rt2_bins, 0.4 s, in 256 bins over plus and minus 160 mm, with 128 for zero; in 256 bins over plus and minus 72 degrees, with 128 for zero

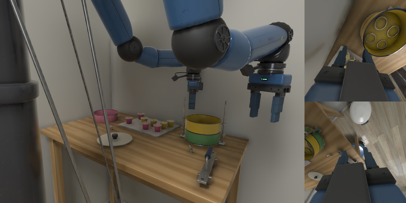R 509 -170 182, 0 0 -100, 0 -100 0, 50. L 563 195 137, 0 0 -100, -67 -74 0, 49. Base. Camera -47 -449 317, 51 84 -19, 86 -51 2

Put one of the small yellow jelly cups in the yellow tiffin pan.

0 128 128 128 128 128 128 120 96 182 110 128 128 158 121 128 128 128
